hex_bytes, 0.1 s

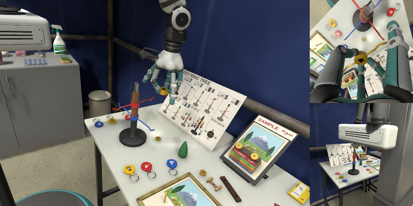R 63 269 650, -6 100 3, 83 3 56, 31, tips 0 -24 146, 92 -30 144, 14 18 146, -14 19 146, -90 -29 145. Base. Camera 1291, 5 45 89, 99 -11 0

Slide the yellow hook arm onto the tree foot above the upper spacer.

8D872C7717BD7E17CBE5B800800800800800800800800800800800800800800800800800800
